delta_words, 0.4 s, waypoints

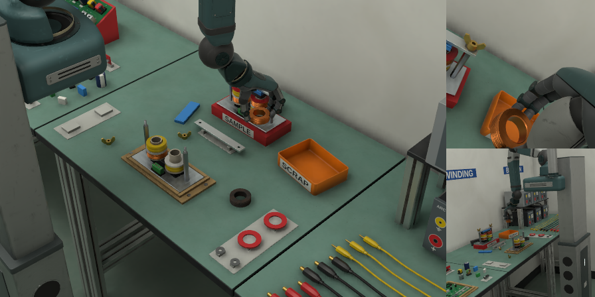R 79 962 1336, 0 100 0, 92 0 38, 44, tips 14 17 124, 24 76 126, 6 76 125. Base. Camera 1136, 0 62 78, 100 1 0

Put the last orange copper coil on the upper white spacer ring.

R left 146 down 15 near 22 ccw 6 close 15t501520496i499490498m500490498 B500500500
